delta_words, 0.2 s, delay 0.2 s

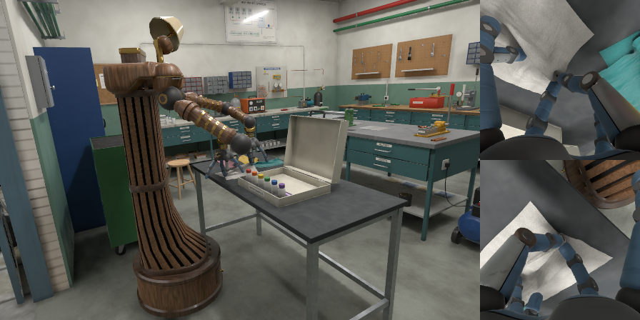R -130 573 1808, 0 100 0, -38 0 93, 0, tips 0 -8 174, 127 0 171, 0 11 174, -127 0 171. L 50 525 1904, 0 100 1, -31 -1 95, 0, tips 0 8 178, 116 0 177, 0 -10 182, -115 0 177. Base. Camera 590, -1 26 97, 100 5 0

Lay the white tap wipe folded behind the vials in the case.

R up 15t500511493i489500506m500482488r508500505 L right 1 up 9t500481487i501500499m500536474r500500500 B500500500
